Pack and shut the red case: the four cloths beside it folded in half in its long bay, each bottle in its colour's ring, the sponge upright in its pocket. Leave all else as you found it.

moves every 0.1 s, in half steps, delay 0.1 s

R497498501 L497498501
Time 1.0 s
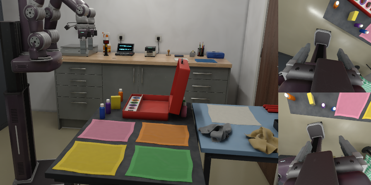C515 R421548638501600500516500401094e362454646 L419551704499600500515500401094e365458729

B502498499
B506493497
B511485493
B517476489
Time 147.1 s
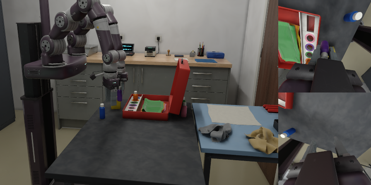C515 R467602570500600500546500411061e440481582 L474611644500600500401500513030e450491664

L551504541
L550506545
L546508539
L538510532
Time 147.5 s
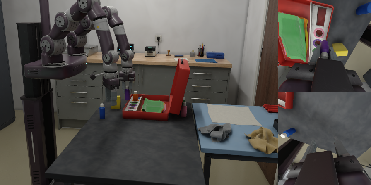C515 R467602570500600500546500411061e440481582 L485613652500600499401500513030e457494670

L527516520
L517524512
L511530506
L508528503
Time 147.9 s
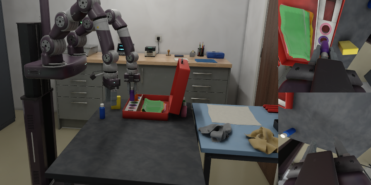C515 R467602570500600500546500411061e440481582 L491616656500600500401500513030e460498671

L503522503
L501512503
hold
L497500501
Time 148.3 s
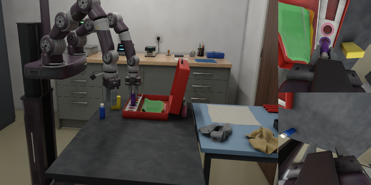C515 R467602570500600500546500411061e440481582 L492621656500600500401500513030e462502671

hold
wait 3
L497502501
L496504499
L496506499
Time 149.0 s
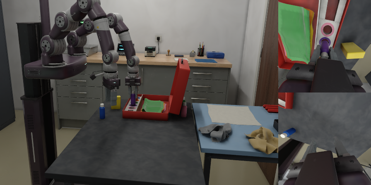C515 R467602570500600500546500411061e440481582 L492622656500600500401500513030e462503671

L497506501
L499508502
L499510502
L497512501
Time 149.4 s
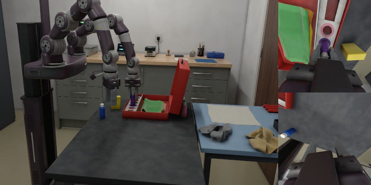C515 R467602570500600500546500411061e440481582 L492624656500600500401500513030e462504670

L497512503
L497514501
L497514501
L497514501
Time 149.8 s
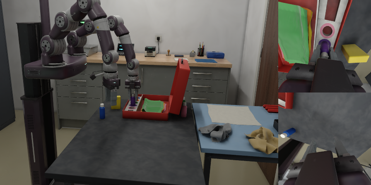C515 R467602570500600500546500411061e440481582 L492627656500600500401500513030e463507670

L499512502
L499508502
L499504502
hold
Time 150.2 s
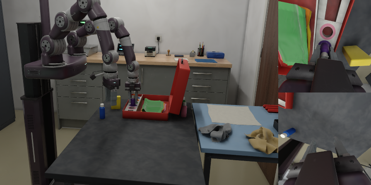C515 R467602570500600500546500411061e440481582 L492630656500600500401500513030e464509670

hold
L497498501500500500512
hold
hold
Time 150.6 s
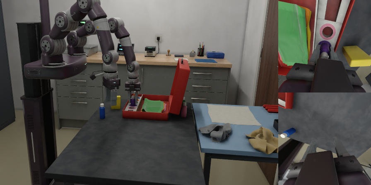C515 R467602570500600500546500411061e440481582 L492630656500600500401500513042e464509670

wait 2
L499488504
L497476503
L497460501
L497450501
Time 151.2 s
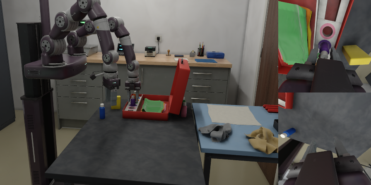C515 R467602570500600500546500411061e440481582 L492628656500600500401500513042e463507670

L497444501
L499446502500500500504
L499456502
L499468502
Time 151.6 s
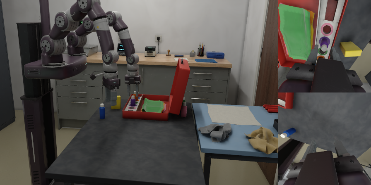C515 R467602570500600500546500411061e440481582 L491617656501600500401501513044e460499671

L497482501
hold
hold
hold
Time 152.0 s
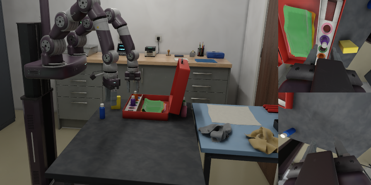C515 R467602570500600500546500411061e440481582 L492613656500600500401500513046e458496672

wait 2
L492496497
L487494489500500500503
L476492477
L465490467
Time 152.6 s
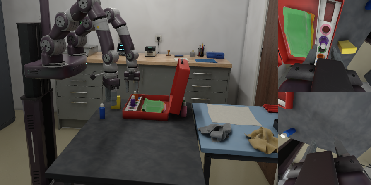C515 R467602570500600500546500411061e440481582 L489612653500600500401500513049e457495670

L452488454
L444486447499500502505
L440488446
L439490445
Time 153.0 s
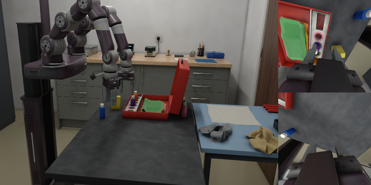C515 R467602570500600500546500411061e440481582 L480610644500600500401500513054e452492665

L436494446
L435496448
L435498448
L435498448500500500503
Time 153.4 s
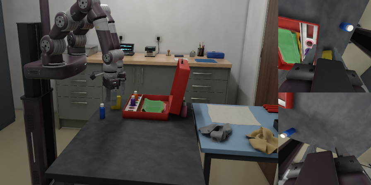C515 R467602570500600500546500411061e440481582 L467609633500600500401500513054e444490658

L432500451
L433502454
L440504460497500501500
L450504468
